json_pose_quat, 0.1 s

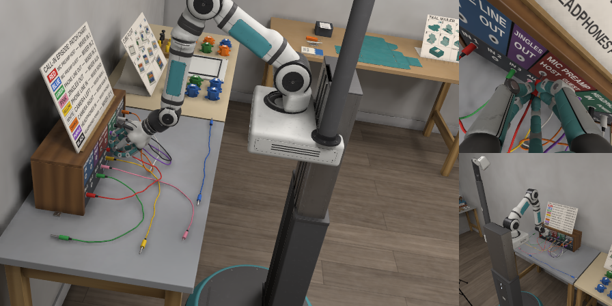R 618 16 146, 73 0 -69, -21 -95 -23, 16, tips 0 -15 146, 15 -5 147, 10 13 146, -9 14 147, -15 -5 147. Camera 221 1493 1169, 0 -84 -55, -99 -8 13
{"arm": {"position": [0.618, 0.016, 0.146], "rotation": [0.063, -0.908, 0.143, -0.390], "gripper": 0.016, "thumb": [0.000, -0.015, 0.146], "index": [0.015, -0.005, 0.147], "middle": [0.010, 0.013, 0.146], "ring": [-0.009, 0.014, 0.147], "little": [-0.015, -0.005, 0.147]}}

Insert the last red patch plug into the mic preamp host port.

{"arm": {"position": [0.617, 0.016, 0.146], "rotation": [0.063, -0.909, 0.143, -0.387], "gripper": 0.011, "thumb": [0.000, -0.012, 0.146], "index": [0.011, -0.003, 0.147], "middle": [0.007, 0.010, 0.146], "ring": [-0.010, 0.013, 0.147], "little": [-0.015, -0.006, 0.147]}}
